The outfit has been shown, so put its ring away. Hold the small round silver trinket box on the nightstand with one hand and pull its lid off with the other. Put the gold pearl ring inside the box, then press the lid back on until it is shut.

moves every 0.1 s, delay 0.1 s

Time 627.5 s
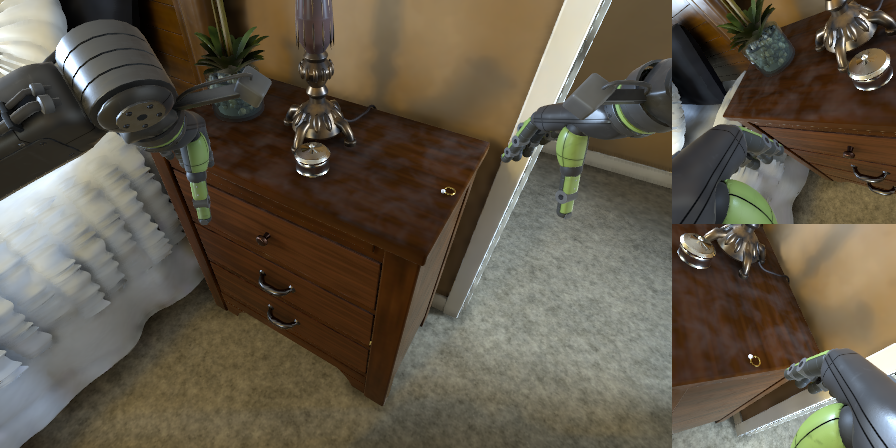C546 R567579344500600499476500597096t515488623i521606624m504606625r487607622l472604602e627538267 L455581345499600500524500403096t515512623i521394624m504394625r487393622l472396602e398556284

Re500503499
hold
hold
hold
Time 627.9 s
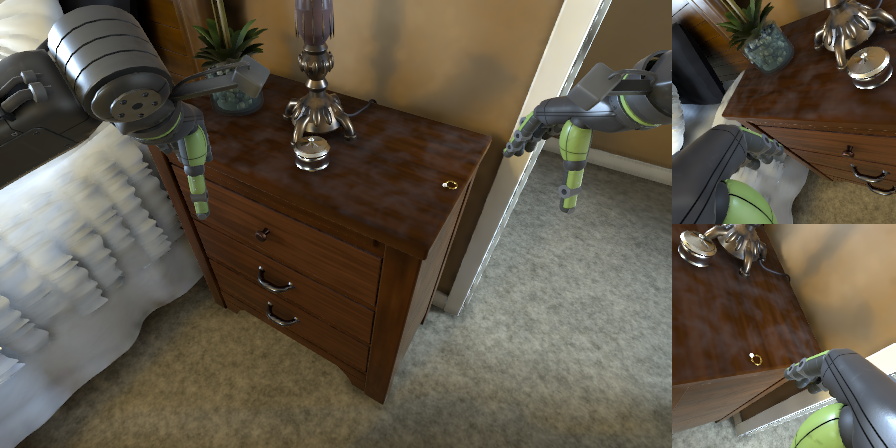C546 R567578344500600500476500597096t515488623i521606624m504606625r487607622l472604602e627537267 L455580345499600500524500403096t515512623i521394624m504394625r487393622l472396602e398555284

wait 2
Ri501500500r500489501l500498501
Ri502500500m501500500r500458494l502476507
Ri502500500m502500500r502437467l506446496
Rm502500500r503451448l507440467
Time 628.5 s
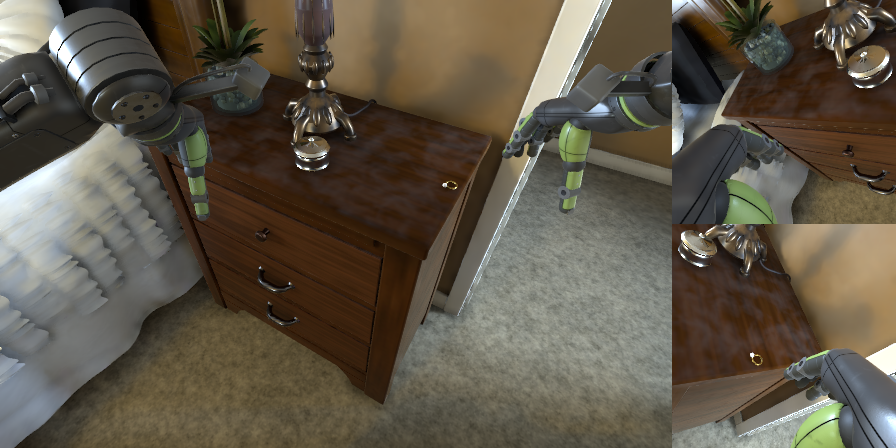C546 R567578344500600500476500597096t515488623i522605624m504606625r487588622l472596606e627537267 L455580345499600500524500403096t515512623i521394624m504394625r487393622l472396602e398555284

Rl505464455
Rl501491466
Rl500501485
Rr500501495
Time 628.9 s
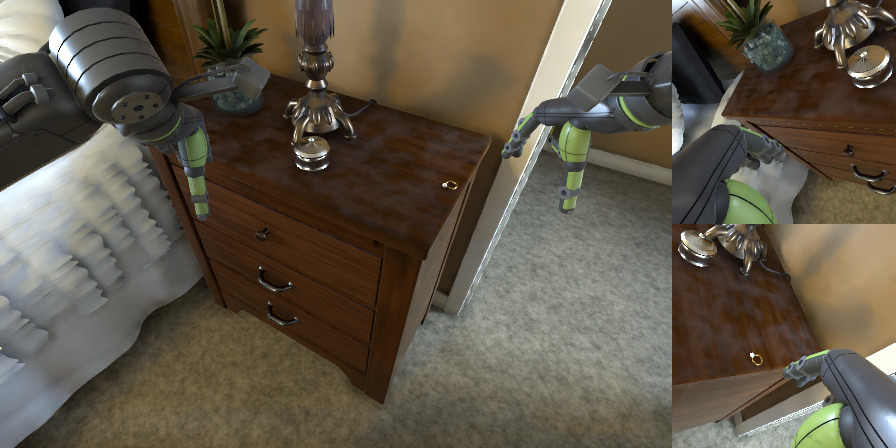C546 R567578344500600500476500597096t515488623i523606624m506606625r490539571l479538565e627537267 L455580345499600500524500403096t515512623i521394624m504394625r487393622l472396602e398555284

Lm500502500
Rr500500498 Li498500500m500519499r500511501l500502501
Rr500500499 Li496500500m500544485r500542494l502524507
Li495500500m502554462r502563467l506554496
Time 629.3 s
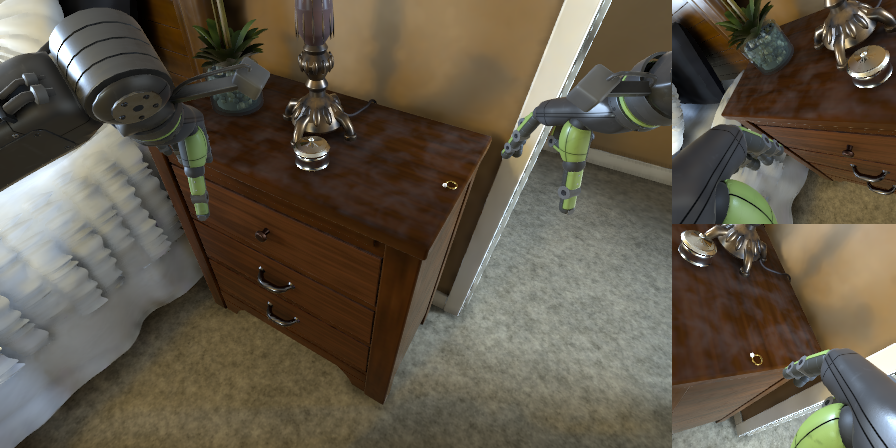C546 R567578344500600500476500597096t515488623i523606624m506606625r490540567l479539560e627537267 L455580345499600500524500403096t515512623i520394624m504408625r487402622l472398604e398555284

Lm502539457r503549448l507560467
Li498500500m502516471l505536455
Ll501509466
Lm500501494l500499485
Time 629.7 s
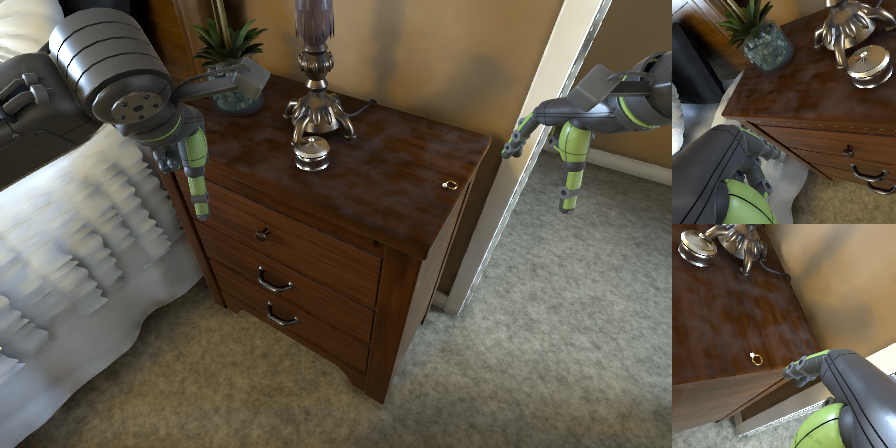C546 R567579344500600500476500597096t515488623i523606624m506606625r490540566l479539560e627537267 L455580345499600500524500403071t515512623i516395624m506456580r490461572l479463569e398555284

Rt500501500i500499500m500499500 Lt500499500i500501500m500500495r500499495
R499499500500501502500t500505501i500492501m500495500 L501500502t500488501i500511501
R498501501499501505500 L503501505501501499500t500485501i500513501
R498503502499502509500t500507501i501495500m500495500 L505501509501503498500t500487498i500515494
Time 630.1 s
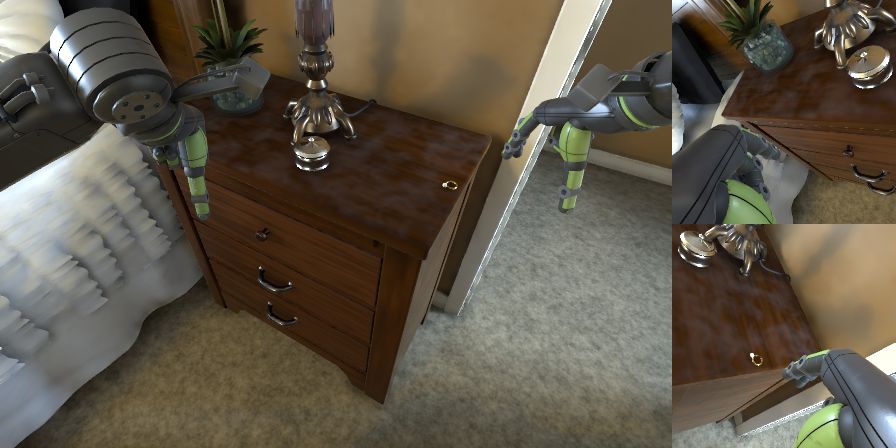C546 R566579345498600499477500597095t515491624i523600625m506603625r490540566l479539560e627539268 L456580346499600500523501403060t515505624i515403625m506457574r490460566l479461560e399555284

R497504503499503513500m500495500e504531501 L506501513501504497500t500489492i500514486
R495504505498503515500t500505501i500497500m500497500l500501499e502514498 L508502516501504496500t501488484i501512484
R494505505498504516500t500515501i499492501m500492500r500501498l501501498e501493492 L509503518502504496500t501490486i501510490
R495506505498505516500t500500499i500501500m500499500r500501500l501500500 L509503518502504497500t500489490i501510496
